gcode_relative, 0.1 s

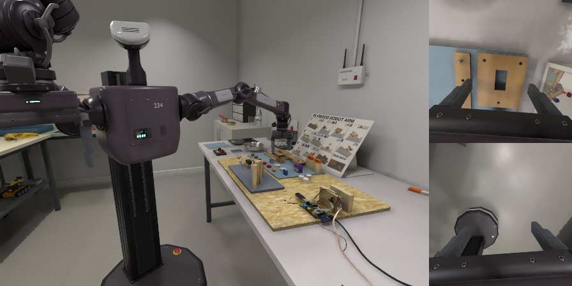R 425 -322 298, 0 0 -100, 0 -100 0, 110. L 192 822 55, 0 0 -100, 49 87 0, 101. Base. Camera 847 -339 410, -72 66 -23, 68 73 -3

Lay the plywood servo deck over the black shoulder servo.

T2 G91 G1 X0.3 Y-0.1 Z-5.0
